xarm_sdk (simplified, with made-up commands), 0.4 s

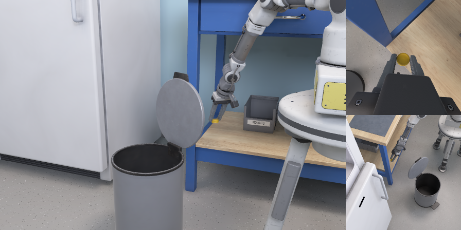R 455 -503 127, 31 -34 -89, -75 -66 -1, 31. Camera 117 918 607, 33 -89 -31, -94 -35 0
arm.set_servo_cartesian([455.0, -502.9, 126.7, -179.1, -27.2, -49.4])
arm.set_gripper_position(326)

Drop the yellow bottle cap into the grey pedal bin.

arm.set_servo_cartesian([494.0, -448.6, 209.3, -178.9, -27.4, -43.5])
arm.set_gripper_position(263)
